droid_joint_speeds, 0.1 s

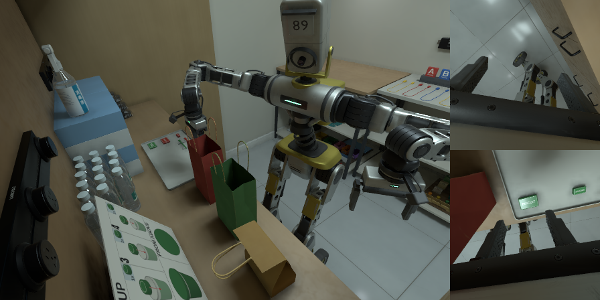R joints 115 61 -109 115 -78 88 -118, 392 -260 1048, 0 0 -100, -17 -98 0, 63. L joints 105 95 -86 125 -80 105 -119, 291 395 1072, 0 0 -100, 50 -87 0, 110. Torso joints 447. Base. Camera 818 458 1574, -50 -64 -57, -74 66 -9

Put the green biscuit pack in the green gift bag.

[-0.35, 0.16, -0.16, 0.24, -0.41, -0.34, 0.11, 0.43, 0.00, 0.00, 0.00, 0.00, 0.00, 0.00, 0.00, 0.00, 0.001, 0.000, 0.000, 0.00]
